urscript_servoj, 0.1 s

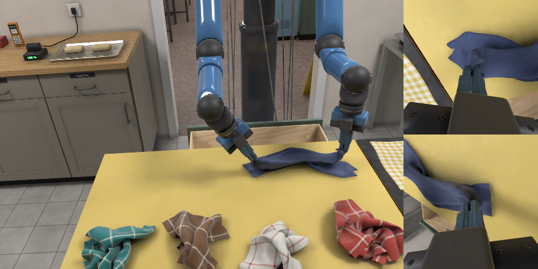R joints 1 29 60 31 -96 -23, 580 -111 874, -11 52 -85, 37 -77 -52, 3. L joints -4 20 81 1 -98 -28, 568 179 878, 6 -3 -100, -53 -85 -1, 3. Torso joints 741. Base. Camera 1492 -210 1547, -84 -4 -54, -1 100 -7
servoj([0.0203, 0.5057, 1.0508, 0.5440, -1.6814, -0.4091]) # right
rq_move(247) # right
servoj([-0.0647, 0.3451, 1.4194, 0.0238, -1.7051, -0.4918]) # left
rq_move(247) # left
set_torso([0.741])
set_base([0.000, 0.000, 0.0000])

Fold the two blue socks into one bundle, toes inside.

servoj([0.0251, 0.4313, 1.2294, 0.5591, -1.7383, -0.3688]) # right
rq_move(255) # right
servoj([-0.0562, 0.3029, 1.5332, 0.0405, -1.7493, -0.4951]) # left
rq_move(255) # left
set_base([0.000, 0.000, -0.0001])
